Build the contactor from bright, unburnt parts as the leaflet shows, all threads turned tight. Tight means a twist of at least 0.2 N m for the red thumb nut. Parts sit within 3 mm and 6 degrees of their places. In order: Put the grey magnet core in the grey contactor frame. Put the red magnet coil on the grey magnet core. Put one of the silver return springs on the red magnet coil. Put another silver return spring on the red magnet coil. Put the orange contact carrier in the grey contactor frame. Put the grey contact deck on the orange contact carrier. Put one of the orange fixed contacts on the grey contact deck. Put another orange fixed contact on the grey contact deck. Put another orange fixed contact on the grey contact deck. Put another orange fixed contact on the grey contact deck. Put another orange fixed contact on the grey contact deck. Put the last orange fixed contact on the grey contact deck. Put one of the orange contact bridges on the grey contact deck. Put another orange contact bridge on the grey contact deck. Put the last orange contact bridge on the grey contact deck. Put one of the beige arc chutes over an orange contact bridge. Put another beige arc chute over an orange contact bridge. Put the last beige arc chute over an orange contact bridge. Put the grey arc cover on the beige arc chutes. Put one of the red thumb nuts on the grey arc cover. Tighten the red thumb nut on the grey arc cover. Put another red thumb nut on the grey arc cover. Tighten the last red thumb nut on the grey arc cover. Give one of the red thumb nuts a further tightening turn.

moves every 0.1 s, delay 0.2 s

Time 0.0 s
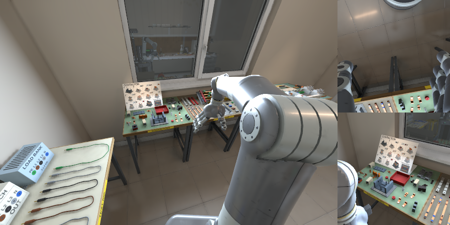C536 R564621378500600500400500504152t500408676i530590678m500590678r470590678e547532283 E502536

hold
B502500501
B508500502
B517500505
B526500507
B533500509
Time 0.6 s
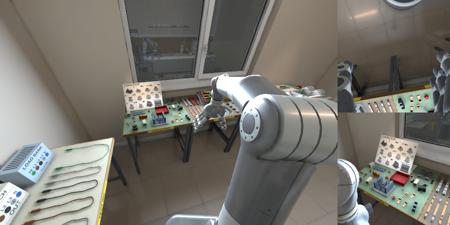C536 R564621378500600500400500504152t500408676i530590678m500590678r470590678e547532283 E502536

B540500512
B547501514
B553501515
B558501515
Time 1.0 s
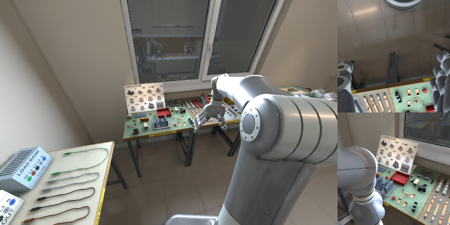C536 R564621378500600500400500504152t500408676i530590678m500590678r470590678e546532283 E502536

B562501516
B565501518
B568501518
B569501519
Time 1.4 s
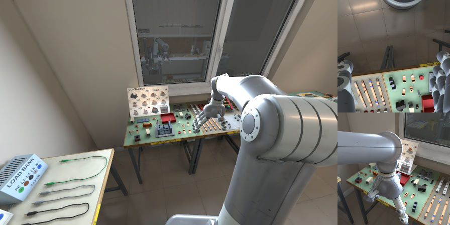C536 R564621378500600500400500504152t500408676i530590678m500590678r470590678e547532282 E502536

B569501519
B568501519
B566501518
B562501517
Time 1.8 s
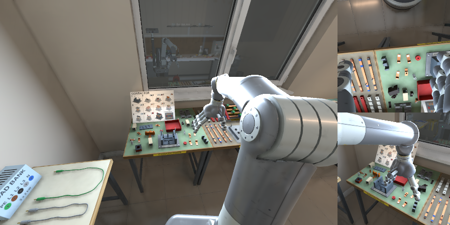C536 R564621378500600500400500504152t500408676i530590678m500590678r470590678e547532282 E502536

B559501516
B554501515
B548501513
B542501511
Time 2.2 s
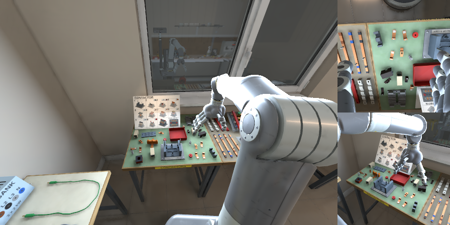C536 R564621378500600500400500504152t500408676i530590678m500590678r470590678e547532282 E502536

B535501509
B527501506
B519500504
B511500502
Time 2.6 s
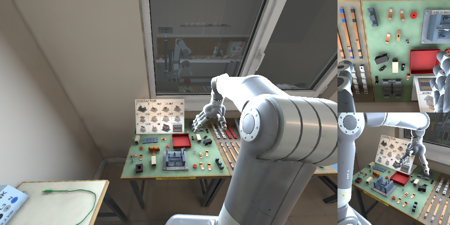C536 R564621378500600500400500504152t500408676i530590678m500590678r470590678e547532282 E502535

hold
hold
B500500500 E500501
E496514
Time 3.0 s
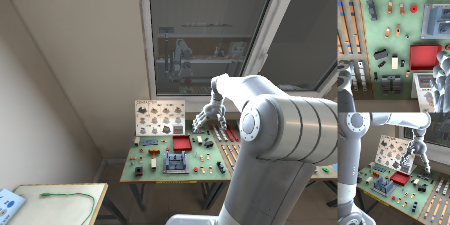C536 R564621378500600500400500504152t500408676i530590678m500590678r470590678e547532283 E502536

E489539
E482564
E480575
E483563
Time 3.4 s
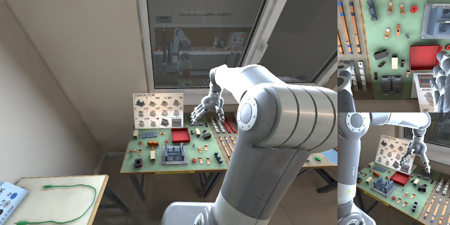C543 R558618381500600500400500501152t500408676i530590678m500590678r470590678e544529286 E500543

hold
hold
hold
hold
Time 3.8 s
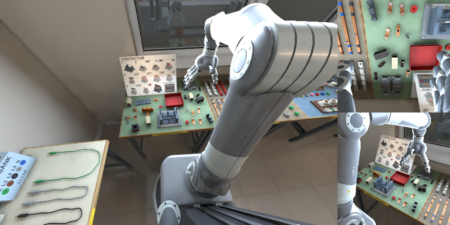C556 R549614387500600500400500495152t500408676i530590678m500590678r470590678e541525291 E497555

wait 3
Ri500502499r500502499
Ri500510495r500510495
Ri500520490r500520490
Ri500523487r500523487
Ri500524484r500524484
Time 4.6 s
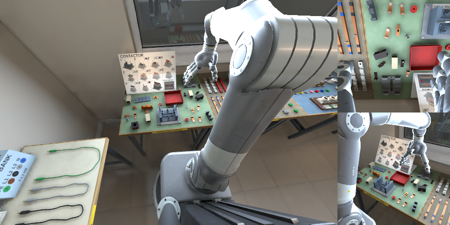C556 R549614387500600500400500495152t500408676i530595676m500590678r470595676e541525291 E497556

hold
Ri500511492r500511492
hold
hold
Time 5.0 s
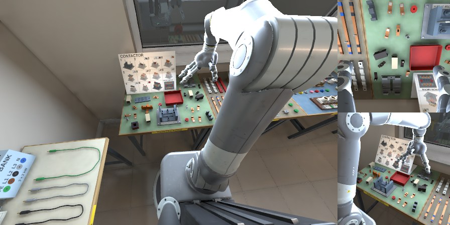C556 R549614387500600500400500495152t500407676i530621660m500590678r470621660e541525291 E497556

R503504497t500502500m500499500
R506508493t500507503i500499501m500490504r500499501
R507509491500499500500t500503500i500501499m500497500r500501499
R506509492t500508499m500493499
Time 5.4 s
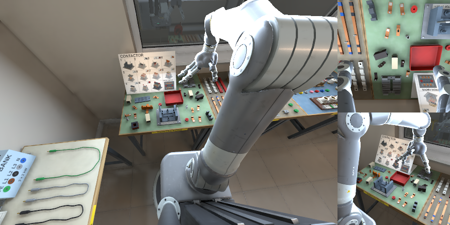C556 R550615386500600500400500495152t500409676i530624658m500589678r470624658e541525290 E497556

R506509492500498500500t500505501i500500499m500498501r500500499
R507509492t500510503i500497502m500484504r500497502
R507509492500498500500t500503499i500502498m500496499r500502498
R507510492500498500500t500508498m500495497
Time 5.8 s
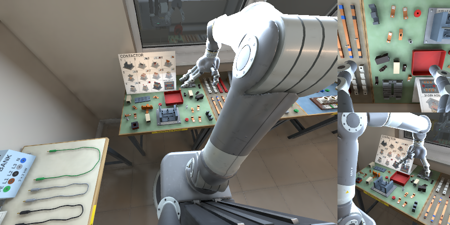C556 R553619383500600500400500492144t500416677i530622660m500583680r470622660e541524287 E497556

R507511491499498501500m500499496
R508510491500498501500t500507498m500493498
R508510491500498500500t500507499m500496499
R507510491t500508500m500495500
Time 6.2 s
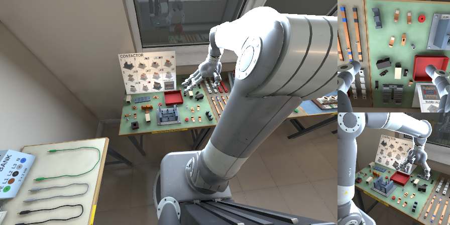C556 R556624379499600500401499489126t500424676i530621660m500574678r470621660e542524286 E497556

R507510492500498500500t500508500m500494500
R507510492t500507500m500490500
R507510491500498500500t500507500m500495500
R507510491500498500500t500507500m500494500
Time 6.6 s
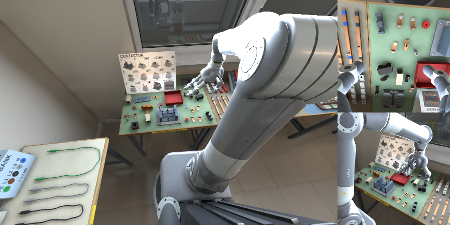C556 R559628375499600500401499486111t500432676i530622660m500566678r470622660e542523284 E497556

R508509491500498500500t500507500m500494500
R508510491500498500500t500507500m500491500
R507510491500498500500t500507500m500494500
R507510491500498500500t500507500m500495500
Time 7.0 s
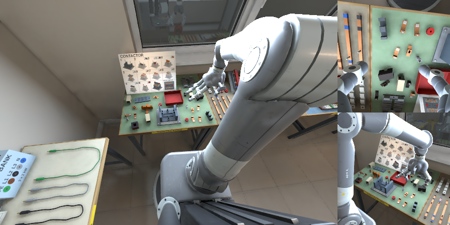C556 R563633371499600500401499483095t500439676i530622660m500558678r470622660e542523283 E497556

R507510492500498500500t500507500m500495500
R507510492500498500500t500507500m500491500
R507511492500498500500t500509500m500495500
R507511491500498500500m500492500
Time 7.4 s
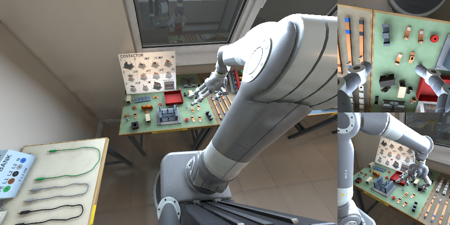C556 R566637367499600500402499480081t500447676i530622660m500551678r470622660e543523283 E497556

R507510491499498500500m500495500
R507510492499498500500t500508500m500492500
R507512492500498500500t500504500m500495500
R507512492t500511498i500499500m500484497r500499500
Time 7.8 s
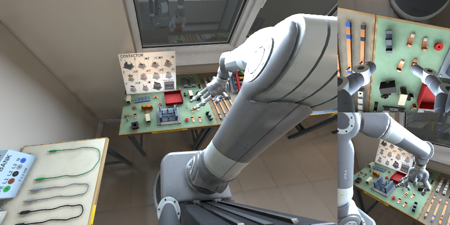C556 R569642363499600499403499477066t500454676i530622660m500543678r470622660e544523283 E497556

R506511492500498501500t500505500i500503497m500495500r500503497
R505511494t500508500m500493501
R505513494500498500500t500510501
R505515494t500505500m500496500
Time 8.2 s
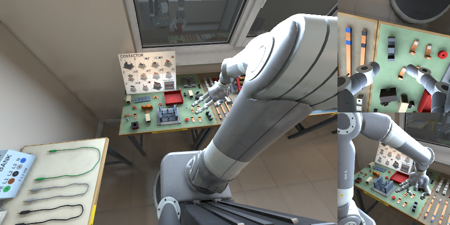C556 R572647360498600499403498474047t500462675i530619662m500533677r470619662e545523284 E497556

R504516496t500505500m500495500
R502517497t500504499i500503497m500492498r500503497
R500511499t500511497i500499500m500484495r500499500
R500503500t500503499i500504497m500497499r500504497
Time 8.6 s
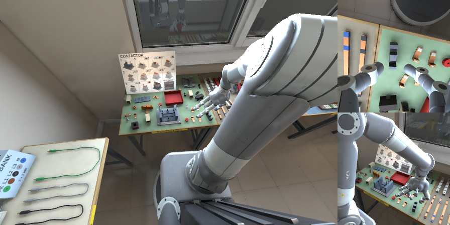C556 R574654358498600499404498473037t500469676i530621660m500529678r470621660e546524287 E497556

Rt500507498i500502498m500491498r500502498
Rt500496501i500509492m500508503r500509492
Ri500505496r500505496
R500504500t500496502
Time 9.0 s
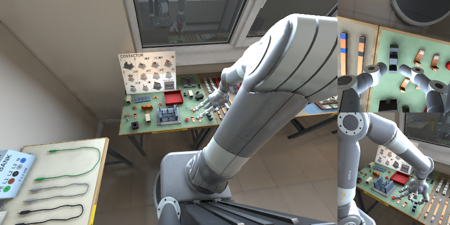C556 R574656358498600499404498473020t500475674i530619662m500519675r470619662e546524287 E497556

R500509500i500502498m500503501r500502498
R499514500
R499516500t500503500i500501499m500496500r500501499
R499514500t500507500m500493500
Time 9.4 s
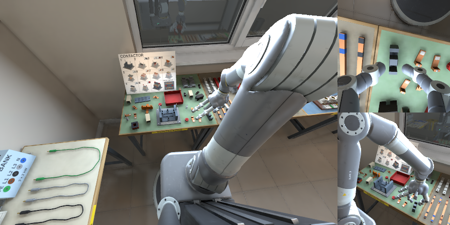C556 R574659358498600499404498473032t500471676i530624658m500526678r470624658e547525290 E497556

R500512499t500504499i500499501m500495499r500499501
R500506499t500503500i500501499m500498500r500500499
Rt500505500m500496500
Rt500504500i500501499r500501499
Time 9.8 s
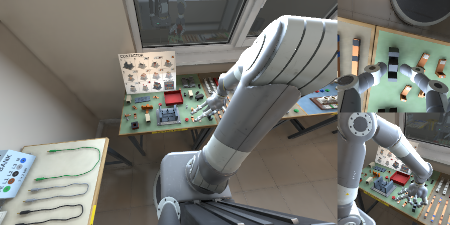C556 R573665357498600499404498473022t500476676i530624658m500521678r470624658e549526293 E497556

Rt500504500m500496500
Rt500502499i500499501m500496498r500500501
Rt500506498i500494505m500490496r500495505
Rt500511496i500493506m500484493r500493506
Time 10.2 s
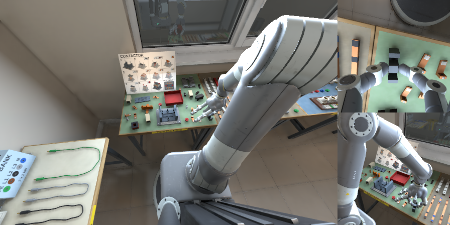C556 R573665358498600499404498473017t500478676i530625657m500519678r470625657e548526293 E497556

R500494500i500493506r500492507
R499485500500501500500t500511496i500492506m500484494r500492506
R497472501500506500500t500511496i500492506r500492506
R492461501500512500500i500492506r500492506
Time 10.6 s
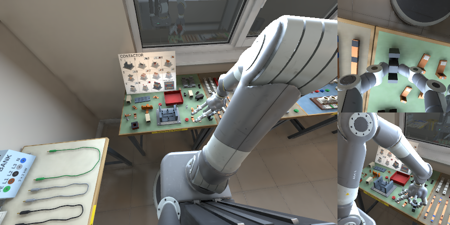C556 R573663357498600499404498473015t500479676i530618663m500518677r470618663e548525291 E497556

R483457500500517500500i500492505r500492505
R472458500500522500500i500492505r500493504
R463465501500524500500i500493504r500497502
R456473502499523500500i500493504r500495503
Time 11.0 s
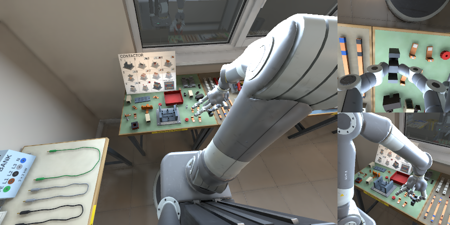C556 R568647358498600500400498494015t500480676i530608670m500517677r470608670e542522278 E497556

R452479501499523500500
R450482501500524501500i500495502r500497502
R450483501500524501500r500498501
R451482501500524501500i500497501
